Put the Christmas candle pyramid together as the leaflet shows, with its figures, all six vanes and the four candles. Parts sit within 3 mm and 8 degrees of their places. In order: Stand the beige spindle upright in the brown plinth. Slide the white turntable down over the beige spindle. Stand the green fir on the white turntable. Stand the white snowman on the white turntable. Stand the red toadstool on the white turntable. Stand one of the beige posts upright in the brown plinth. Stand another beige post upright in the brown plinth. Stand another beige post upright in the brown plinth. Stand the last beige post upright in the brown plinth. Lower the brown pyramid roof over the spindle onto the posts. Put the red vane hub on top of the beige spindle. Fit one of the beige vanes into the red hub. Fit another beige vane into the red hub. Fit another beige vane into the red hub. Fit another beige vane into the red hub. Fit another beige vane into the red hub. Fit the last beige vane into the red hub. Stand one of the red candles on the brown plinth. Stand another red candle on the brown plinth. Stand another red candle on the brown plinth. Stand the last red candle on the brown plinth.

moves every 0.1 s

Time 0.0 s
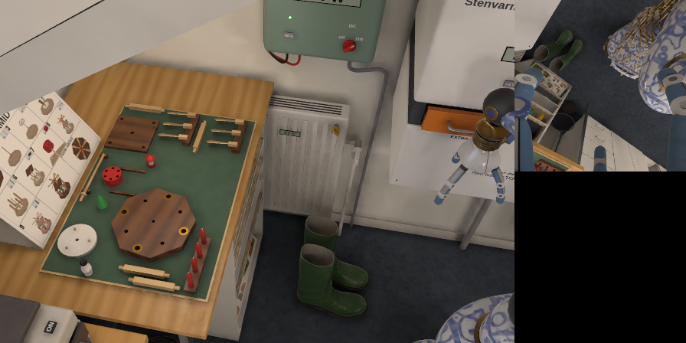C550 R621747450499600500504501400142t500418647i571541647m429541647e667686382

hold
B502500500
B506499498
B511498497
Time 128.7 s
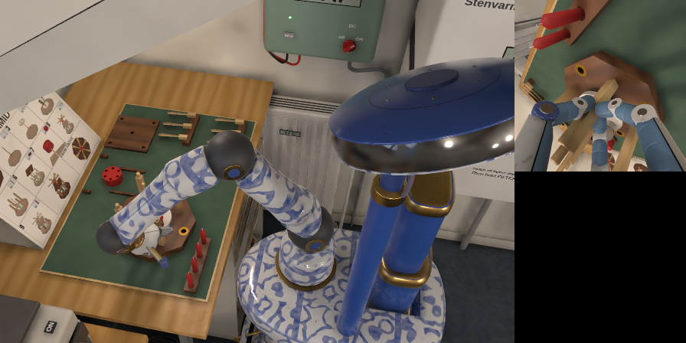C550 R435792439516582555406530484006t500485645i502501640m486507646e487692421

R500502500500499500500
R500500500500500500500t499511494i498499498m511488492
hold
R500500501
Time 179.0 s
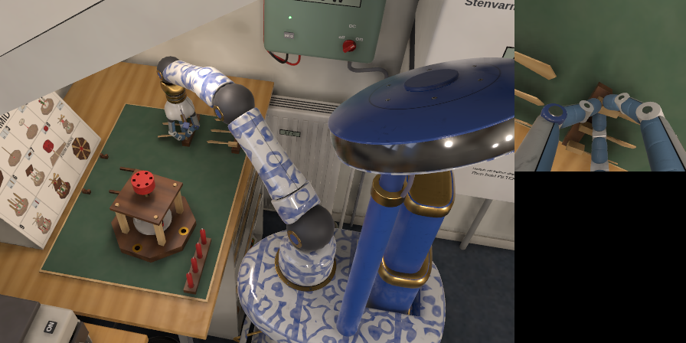C550 R440802541505600500402505516006t500493645i512505646m489505646e485714481

R500490499
R498482496500503500500i488497494m512497494
R496474491500506500500
R494465481501509501500i487497494m513498494
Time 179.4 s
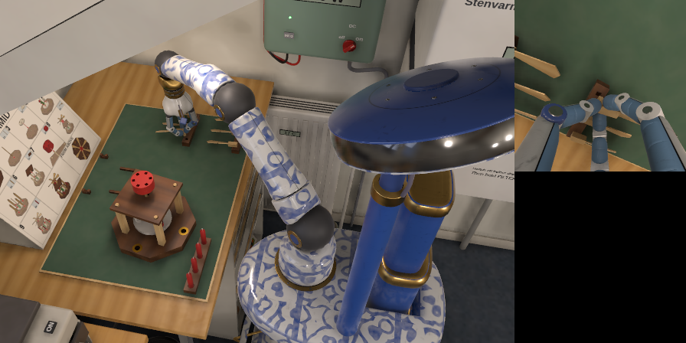C550 R440796540505600500402505519006t500493645i512506646m489505646e486711478

R492459472501510501500t500503499
R490455462501511501500i488497494
R488457458501511501500i488498494
R487457453501511501500
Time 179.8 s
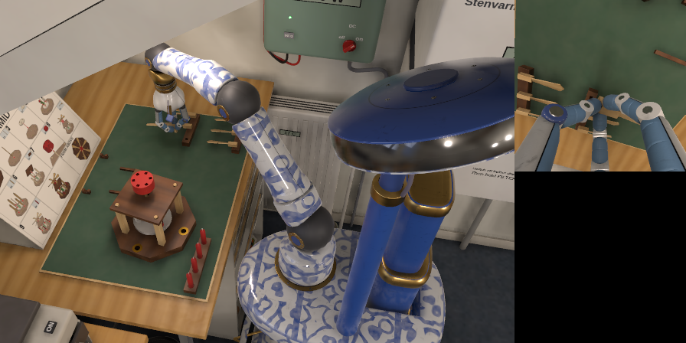C550 R436777525503600501406502535006t500493645i512506646m489506646e490700466

R487459451500510501500t500502499i487498494
R486462449500510501500
R486464448500510501500
R486465447500509500500m513498494
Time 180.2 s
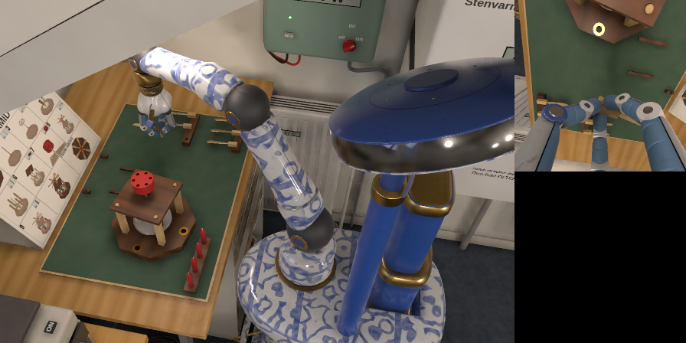C550 R432763506501600502412500547006t500493645i512506646m489506646e495691452

R486467447500509501500t500501499
R486469445500511501500
R487474445500512501500
R486482448500513501500
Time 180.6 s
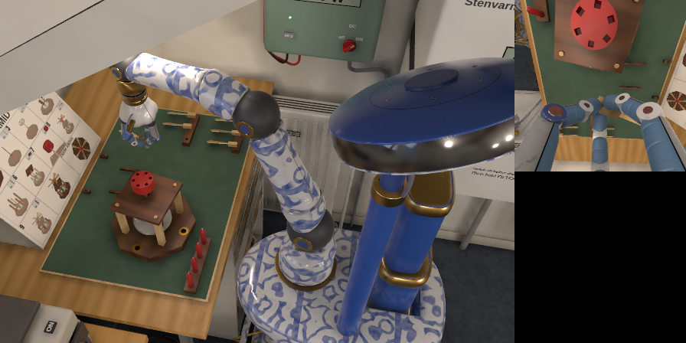C550 R427749483500600503420498560006t500492645i512506646m489506646e500686442

R488492454500513502500
R491502466500512502500t500501500
R495509478499509501500
R497510489499506501500
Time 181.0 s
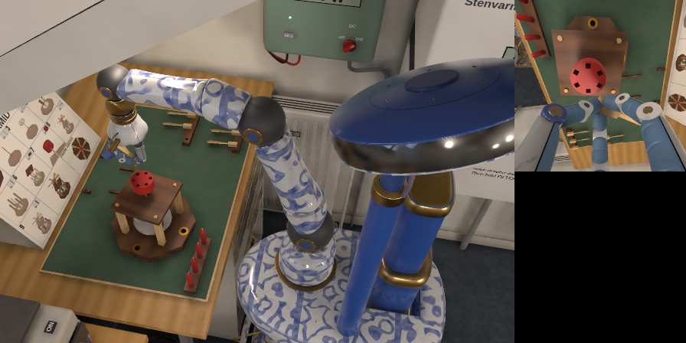C550 R424748465498600504432496574006t500492645i512506646m489506646e502684437

R499508496m513498493
Ri486498493
hold
R499500501
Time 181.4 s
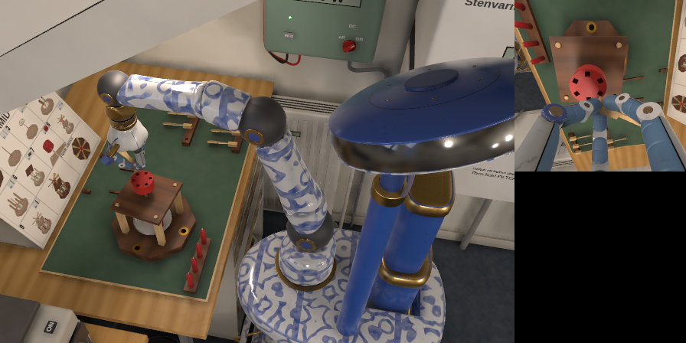C550 R423750464498600503434496575006t500492645i512506646m489506646e502684437

hold
R500500500501500500500
R501501499504500502500
R502502498506500504500
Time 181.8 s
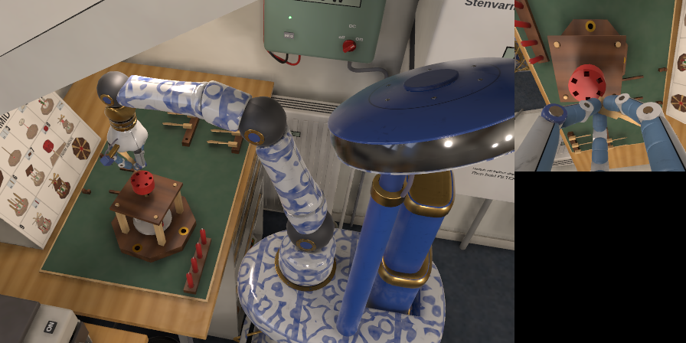C550 R423750464496600505434494575006t500492645i512506646m489506646e503684436

R502503497506500504500
R502504498505500503500t500500499
R501506499
R501506500
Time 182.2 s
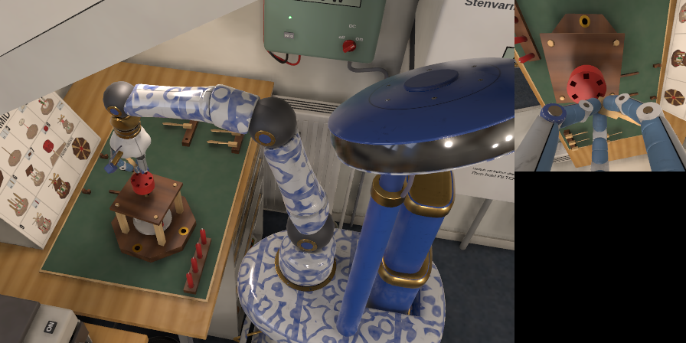C550 R424752463492599512435486574006t500492645i512506646m489506646e507682435

R500503500501500500500t500500501
hold
R500500500
hold
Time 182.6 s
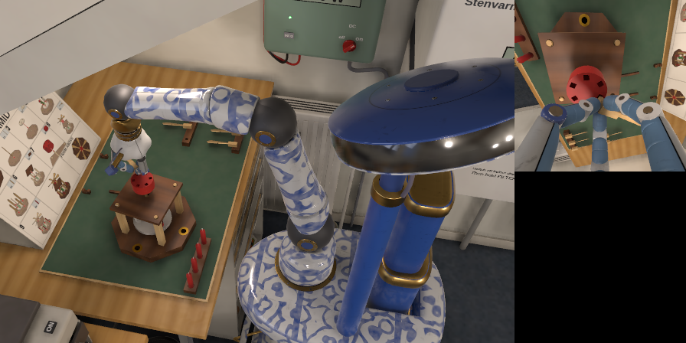C550 R424753464492599513435485574007t500492646i512506646m489506646e507682434

Rt500501499
hold
R500501500501500501500
R500503500
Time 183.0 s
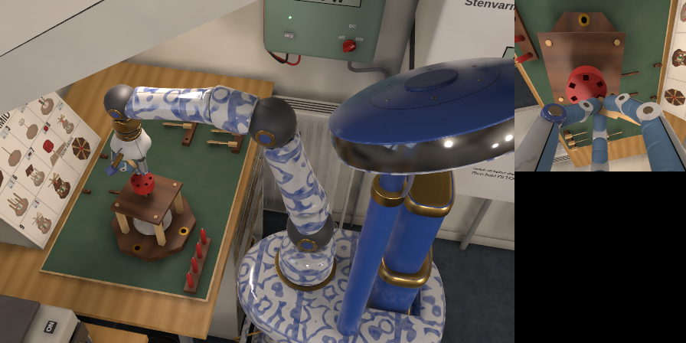C550 R424753464491599513435484574007t500492645i512506646m489506646e507682434

R500504500
R500504500
hold
R500501500
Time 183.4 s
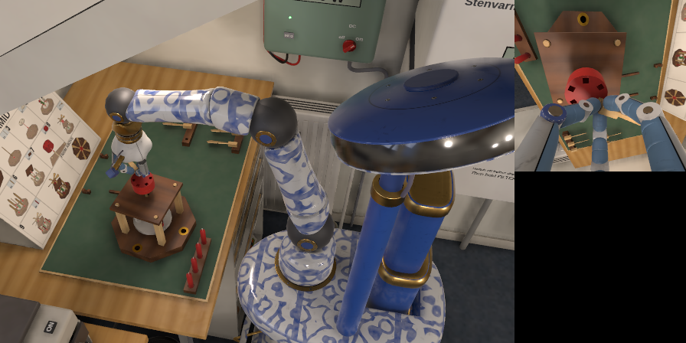C550 R424755464491599513435484574007t500492645i512506646m489506646e507682434

hold
hold
hold
R501501500501500501500
R501503500502500501500
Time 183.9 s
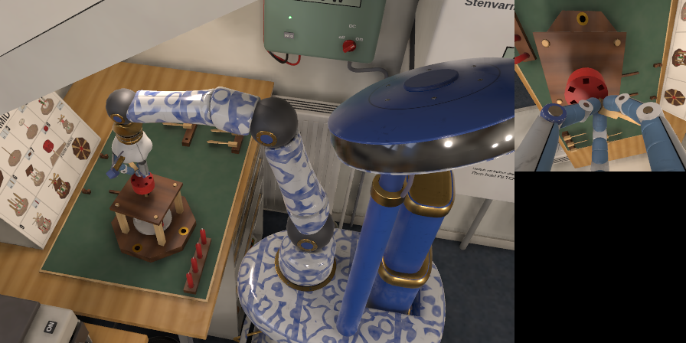C550 R424755464491599514435483574007t500492645i512506646m489506646e508682434

R501505499503500502500
R501507499
R501505500501500501500
R500503500
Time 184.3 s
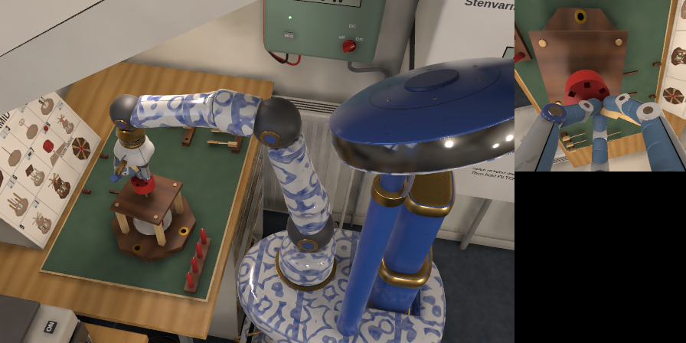C550 R424757464488598517435480574006t500493645i511507646m489506646e509682434

hold
R500502500
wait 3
R500502501499500498500
R499501501498500497500
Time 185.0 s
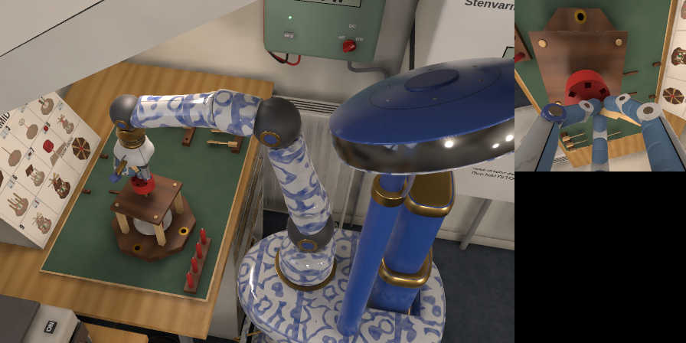C550 R424757463488598517435480574006t500493644i511507646m489506646e509682434

R499502501498500497500
R500503501
hold
hold
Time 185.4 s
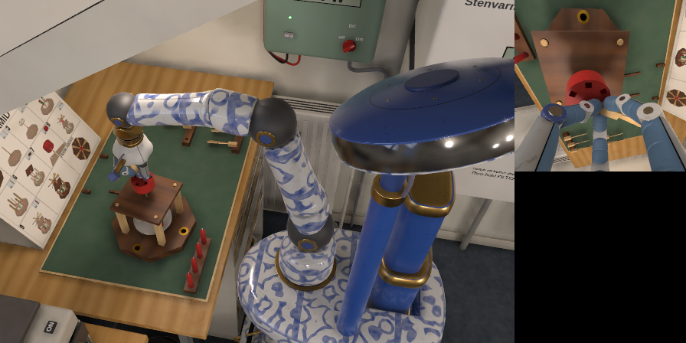C550 R424757464491599515435483574006t500494644i511507646m489506646e507682434

hold
hold
R500500500
hold
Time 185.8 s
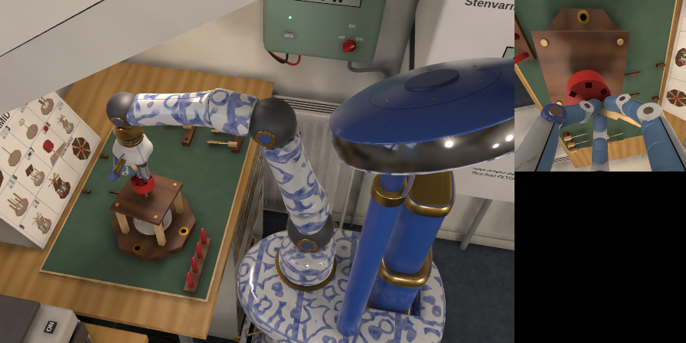C550 R424757464492599515435483574006t500493644i511507646m489506646e507682434

hold
Rm514498493
R500500500
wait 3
Ri491498496m510498496
Ri497499499m503500499
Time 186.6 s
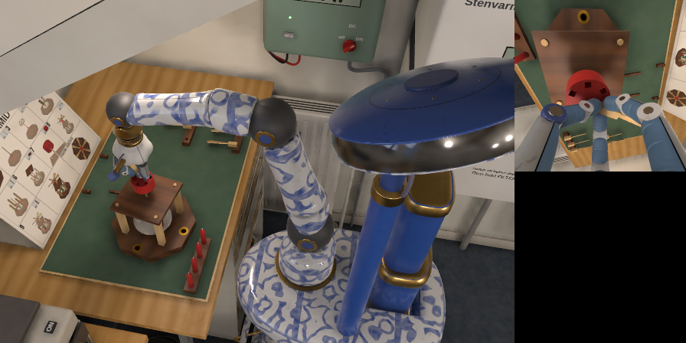C550 R424757464492599515435483574006t500493644i512507646m488506646e507682434

Ri500501500m499500500
Rt500498500i501501500m499501500
Rt500497500i501501499m499501499
Rt500496500i502501499m499501499
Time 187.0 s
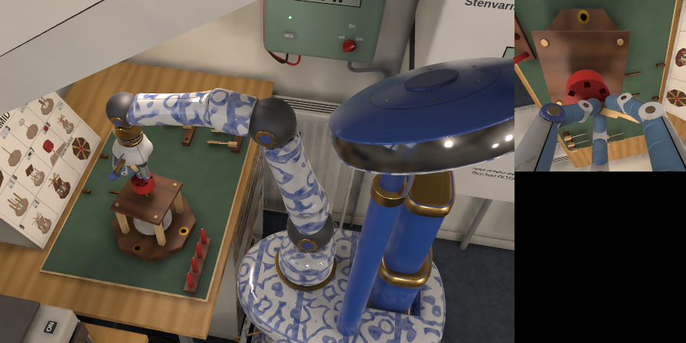C550 R424757464492599515435483574010t500492644i513508646m486507646e507682434

Rt500490501i505503500m496503500
Rt500488503i505503501m496503501
Rt500487503i503502501
Rt500488503i500500501m499501500
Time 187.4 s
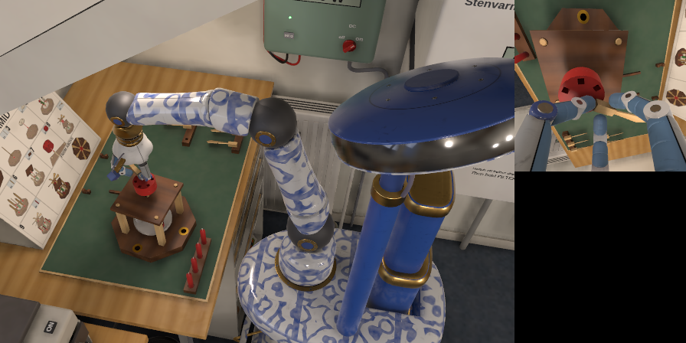C550 R424757464492599515435483574022t500484644i518511646m483510647e507682434

R500501500t500488503
R501499500t500489504
R502495501499499500500t500490504
R504488503499497499500t500492504
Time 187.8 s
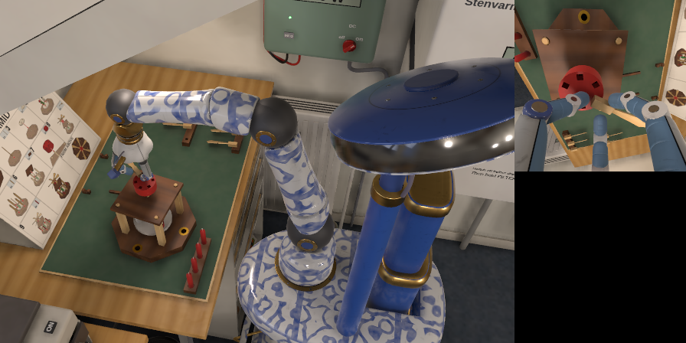C550 R424756464492599514434484574026t500476647i517510647m483510646e507682434

R507484509499495498500t500494502i502501500m498501500
R516485519499492497500t500503499
R525491530498489496500t500505498i502501500
R534502540497487496500
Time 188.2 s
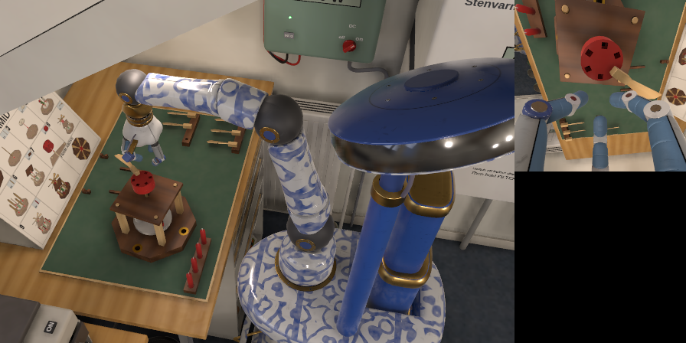C550 R432750474494599511424489564029t500475647i519511647m481511646e510682436

R539512546497487496500t500503499
R542519548498488496500
R542523548498490496500
R542527548498491497500
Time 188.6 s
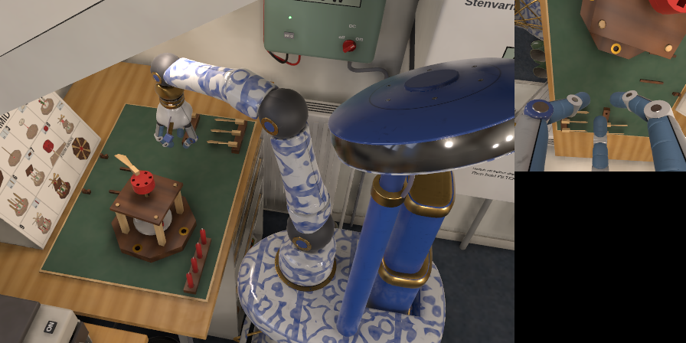C550 R446757492498600507415494553029t500477646i519511647m481511646e512682440

R540529547498491497500
R540530545498491497500
R539532544498490498500
R538534544499490498500
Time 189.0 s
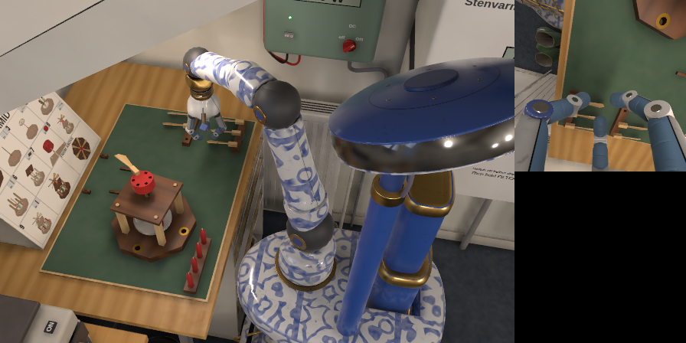C550 R464772514501600503408499539029t500477646i519511647m481511646e510684448

R537536543499490497500
R534539540498489497500
R531541536497488497500
R523539527498489498500
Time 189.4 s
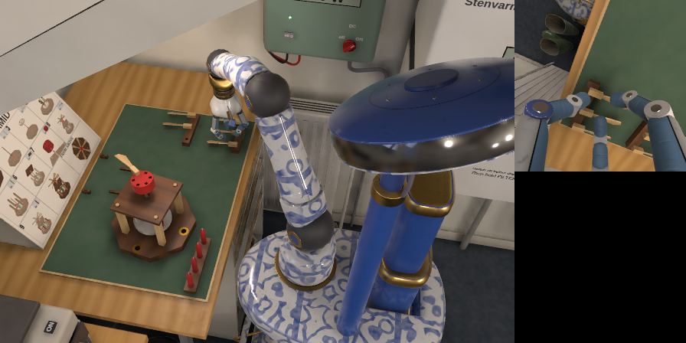C550 R478788531505600500403505524029t500477646i519511647m481511646e505690462

R515534518498491498500
R508523509499494499500
R503513504
R500505500501499500500
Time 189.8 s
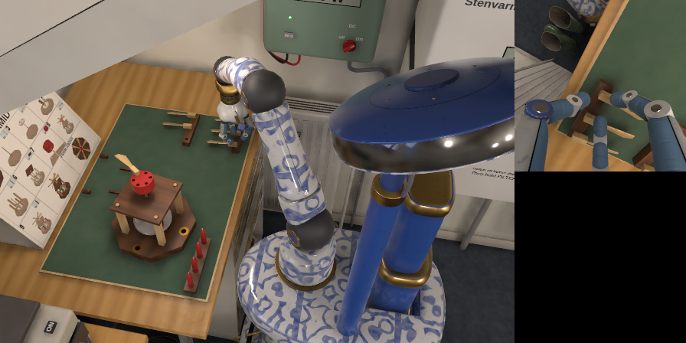C550 R481797534506600499402506517029t500477646i519511647m481511646e503695469

hold
R499500500
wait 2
R499503500
R499508500
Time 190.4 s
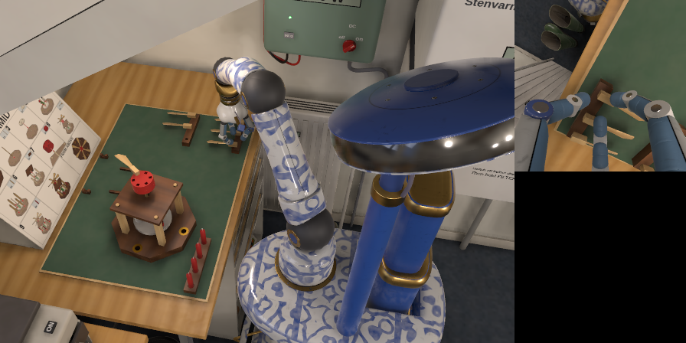C550 R480798534506600499402506516029t500477646i519511647m481511646e502695469

R499514500
R499516499
R500513500
R500508500
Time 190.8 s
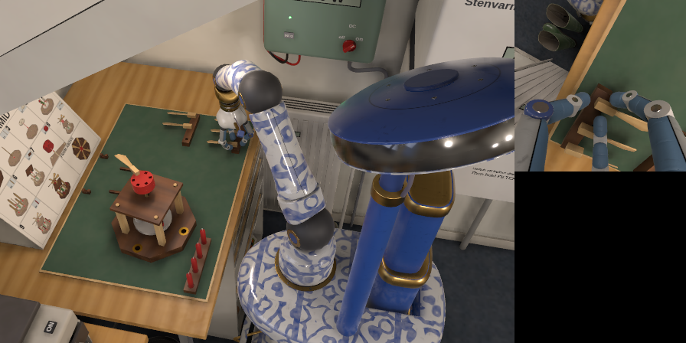C550 R480803534506600499402506516029t500477646i519511647m481511646e501697471

hold
hold
Ri499499500
Rt500505500i495497500m504498500
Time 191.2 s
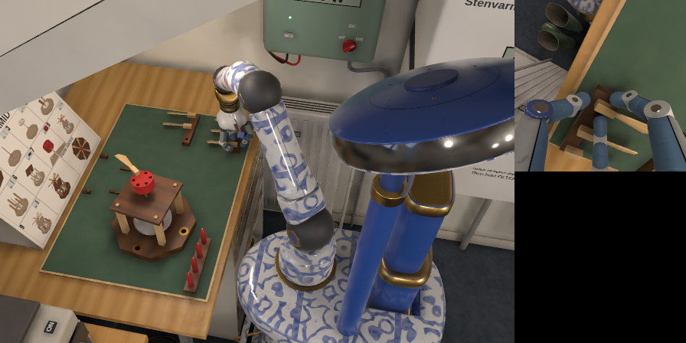C550 R480804534506600499402506516028t500478646i519511647m481511646e501697472

hold
Rt500505500i495497500m504498500
Rt500505500i495497499m504498500
Rt500505500i495497499m504498500
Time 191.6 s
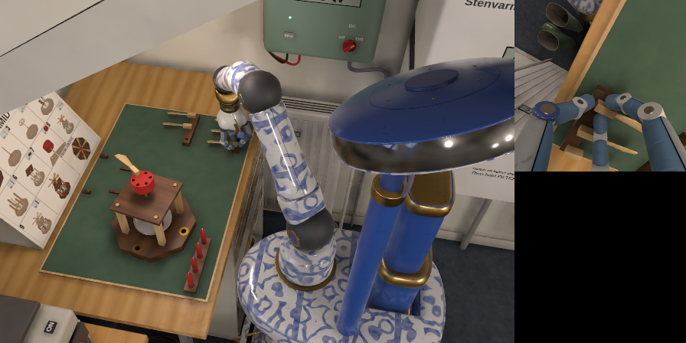C550 R480804534506600499402506516015t500485647i513507647m486508647e501697472

Rt500505500i495497500m504498500
Rt500505500i500501500m500499500
Rt500502499i497499498m503498498
Rt500504497i492496495m508496496
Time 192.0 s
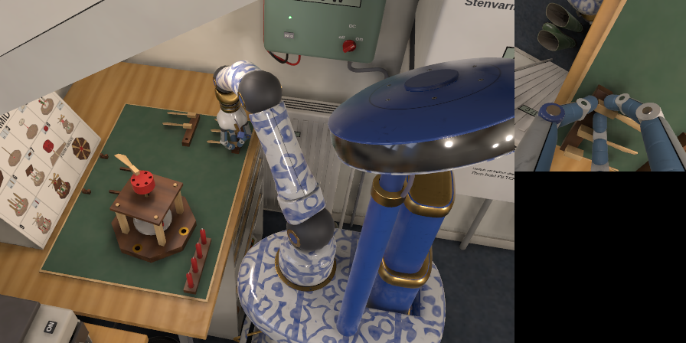C550 R480804534506600499402506516011t500488647i512507647m487507647e501697472

Rt500507496i488493493m512494494
R500500500t500507496
Ri489495494
Rm511496495
hold
Ri489496495
R500498500
R499495500
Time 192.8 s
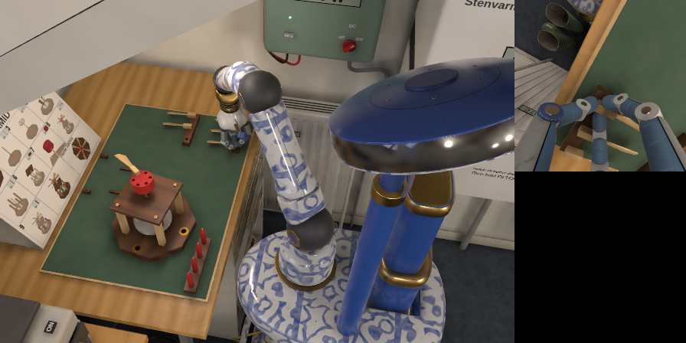C550 R480804534506600499402506516009t500489646i511505646m488506646e501697472

R499493500
R500493500
R500493500i488497494m512497494
R499493500
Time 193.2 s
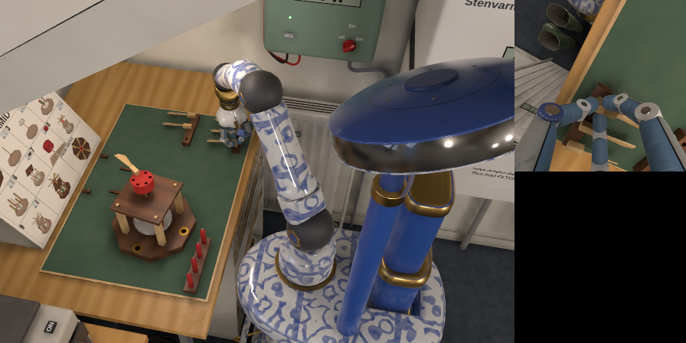C550 R480801534506600499402506516008t500489645i511505646m488506646e501696470

R498489499500496500500
R497482497499490500500
R494476493498482501500
R490472487497475501500
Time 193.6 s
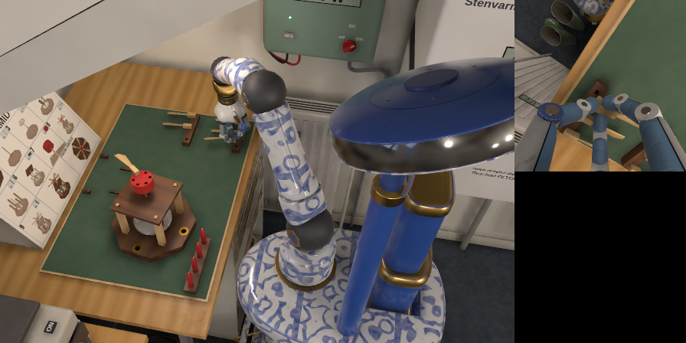C550 R478795533506600499400506503008t500490645i511505646m488507646e503693468

R484468480497469500500
R480466474497468500500
R477466470497468501500t500504498i488497494
R476467467496470501500
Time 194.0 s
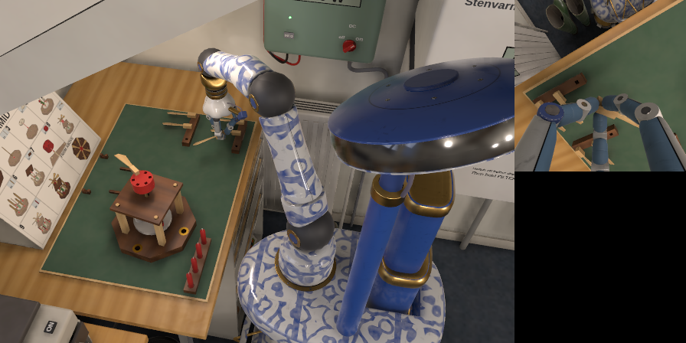C550 R471781522506600498409505458008t500490645i511505646m488507646e508688460

R475469464496472501500
R473469462497473501500m513496494
R472470462497474501500
R471470461496474501500i487498494
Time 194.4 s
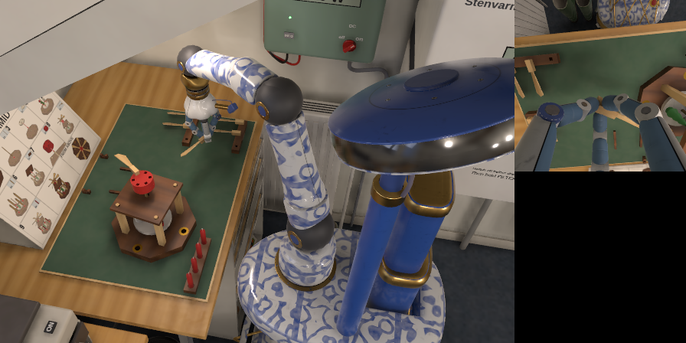C550 R461768506506600497433502426008t500489645i511505646m488507646e511684451

R471471460496474501500
R471472460497474501500t500503499m513497494
R471473460497474501500
R470475459496473501500
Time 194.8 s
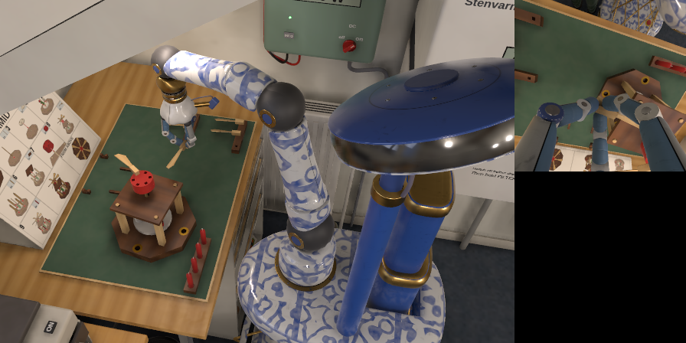C550 R450756489506600496465498406008t500489645i511505646m488507646e511683445

R470477459496472502500
R471479460496471502500
R472481461496469502500
R473486463496467503500
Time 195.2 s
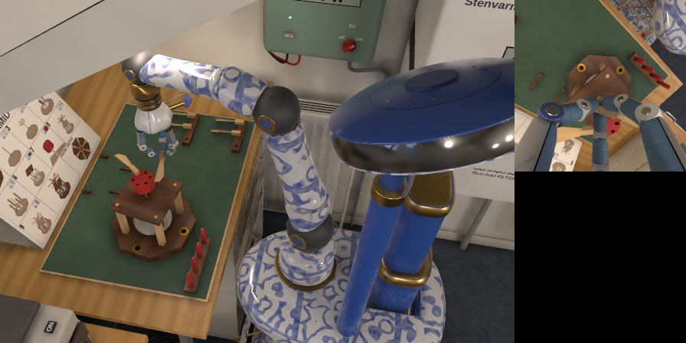C550 R440748473507600494501494400008t500489645i511505646m488507646e508683443

R476492467496465503500
R481499473496465503500
R486506480496468503500
R491512488496476502500
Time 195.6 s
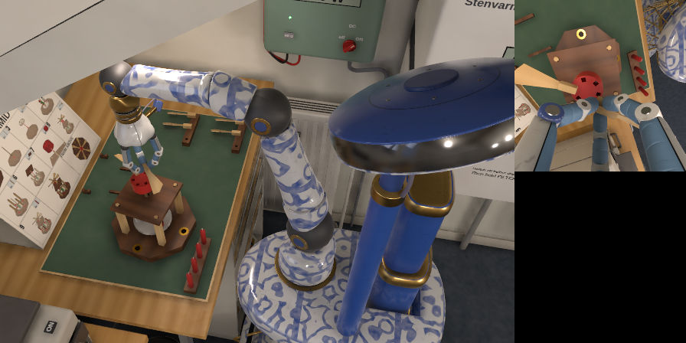C550 R430746459507599492554490417008t500489645i511505646m488507646e505684443

R496513494498485501500
R498510498499493501500t500502499
R500505499m513497493
Ri487498494
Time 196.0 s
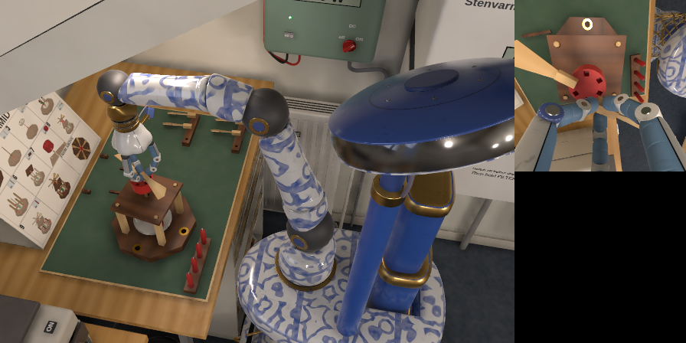C550 R429750457507599491566488425008t500489645i511505646m488507646e504685444

hold
hold
R500501501
R500502501
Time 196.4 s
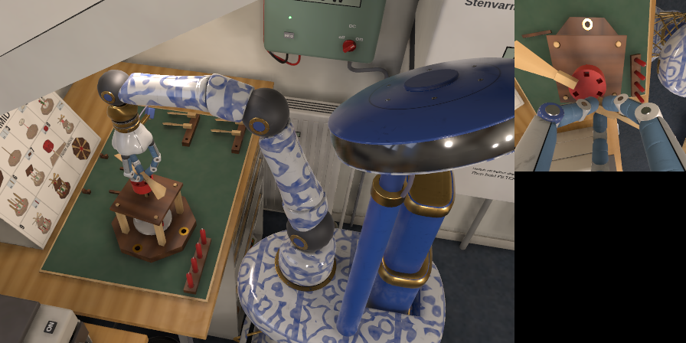C550 R429750457507599491565489425008t500489645i511505646m488507646e504685444

R501504500
R501506500
R501507500
R501506500
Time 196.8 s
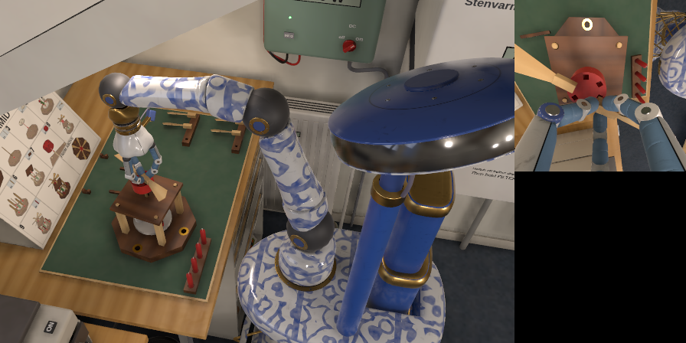C550 R429753458507599491565488425008t500489645i511505646m488507646e504685444

R500504499
R500502499
R500501500
hold
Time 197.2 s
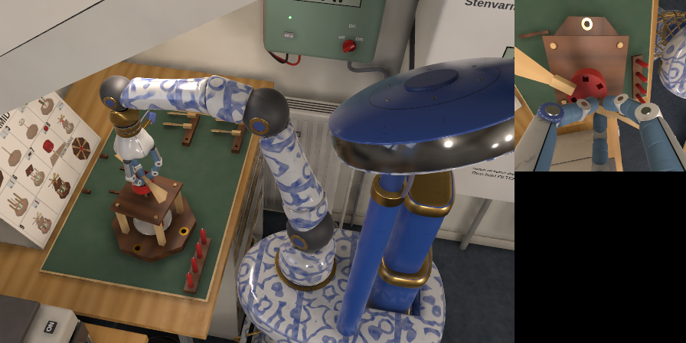C550 R429754457507599491565489425008t500489645i511505646m488507646e504685444

hold
R500500500
hold
R500502500
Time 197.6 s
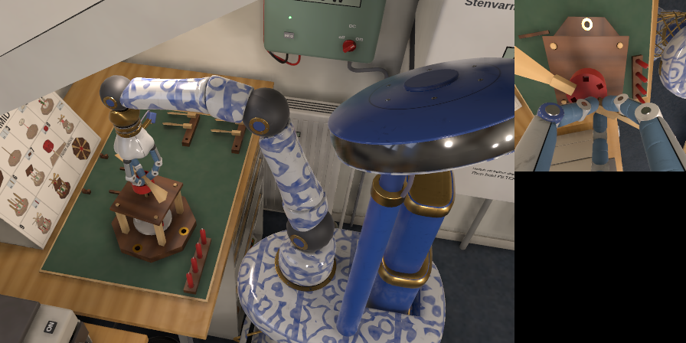C550 R429754457507599491565489425008t500489645i511505646m488507646e504685444

R500504500499500501500
R501506500498500501500
R501506500m513498494
R500505500
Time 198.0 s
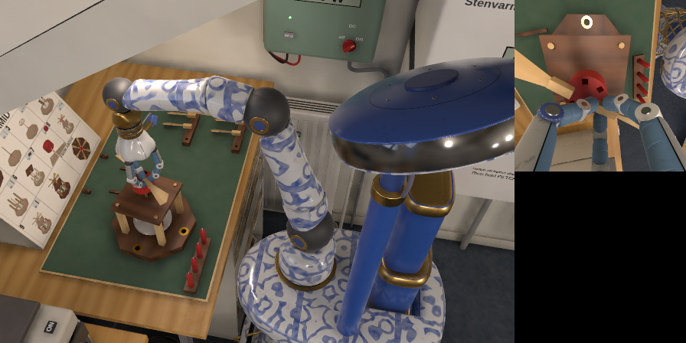C550 R430756457506599489565488425008t500489645i511505646m488507646e504685444

R500503499
Ri486498493
Rt500501500
hold
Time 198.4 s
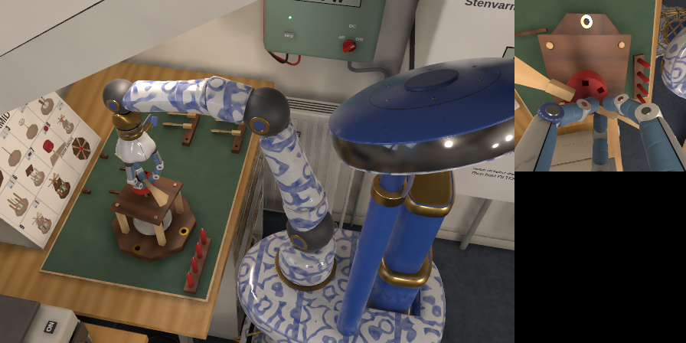C550 R430757457506599489565488425008t500490645i511506646m488507646e504685444

hold
Ri493499497m507499497
Rt500500499i499500500m501500500
Rt500499500i501500500m499500500
Rt500498500i501501500m499501500
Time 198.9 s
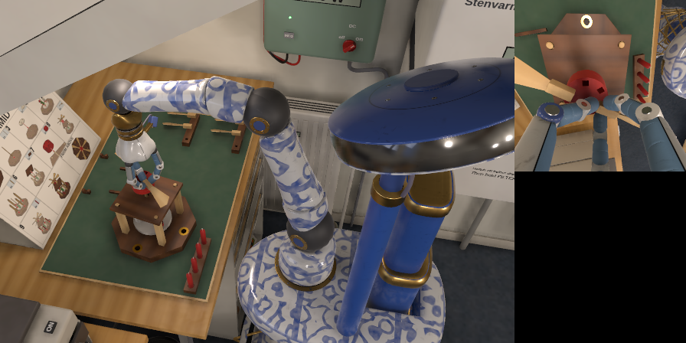C550 R430757457506599489565488425010t500489645i512506647m487508647e504685444

Rt500497500i501501499m499501499
Rt500496500i502502499m498502499
Rt500492501i505503500m496503500
Rt500491502
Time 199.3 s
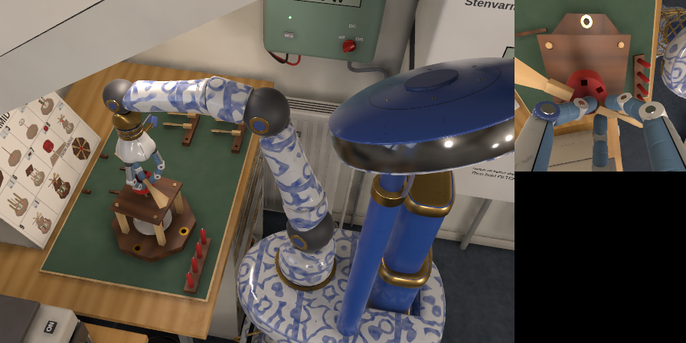C550 R430757457506599489565488425017t500486645i514508646m484510646e504685444

Rt500491503i503502501m499500501
R500501501t500492502
R500500501t500493502
R500498501t500493502
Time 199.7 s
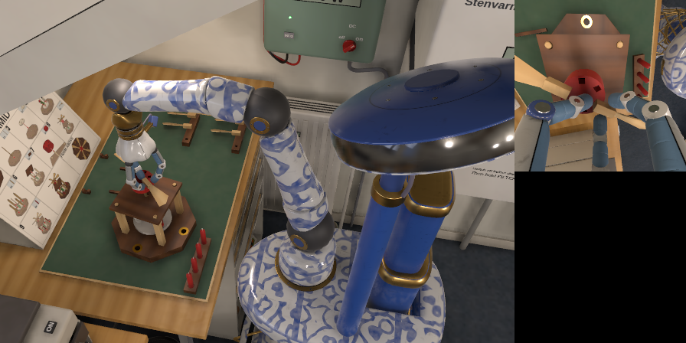C550 R430757457506599489565488425023t500481645i517510647m483510647e504685444

R500493502
R501486505500501500500t500497502
R503483514501503500500t500501500i502501500m497502500
R505485526501505500500t500502499
